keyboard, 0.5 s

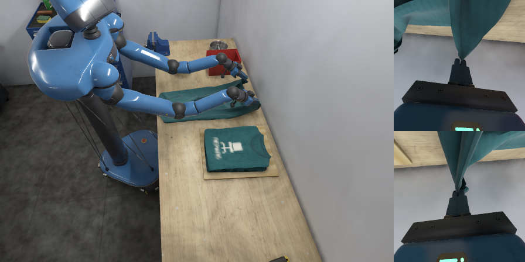R 392 985 940, 77 57 29, -35 0 94, 2. L 357 998 1172, 80 59 -8, 9 0 100, 2. Base. Camera 1991, 2 81 58, 100 -3 0

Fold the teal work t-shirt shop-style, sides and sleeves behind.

R> x2 L> d6 f23 s29 e1 j1 z3
